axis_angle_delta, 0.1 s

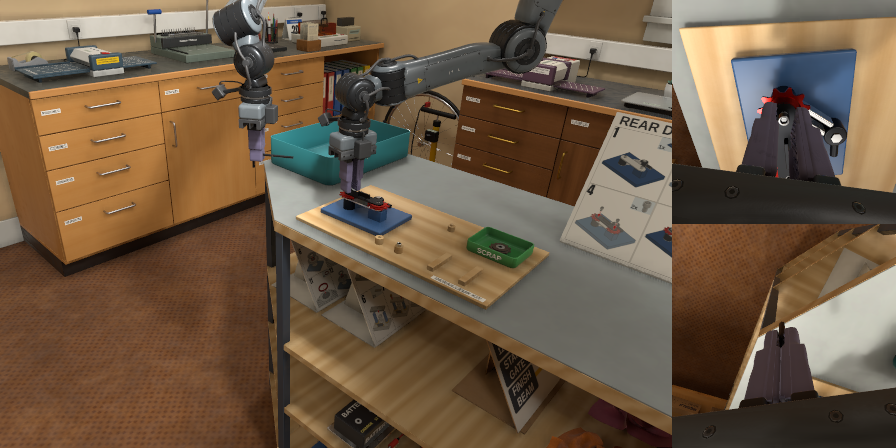R 490 -224 992, 0 0 -100, -85 -52 0, 4. L 380 -38 942, -1 0 -100, -96 26 0, 16. Base. Camera 1254 640 1409, -69 -56 -46, -65 76 4

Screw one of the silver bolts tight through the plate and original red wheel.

right position: 0.0 -0.1 0.0; gripper: 0.0
left position: 0.1 -0.1 0.0; rotation: 0.00 0.00 1.00 2.0; gripper: 0.8
base: 0.0 0.0 0.0
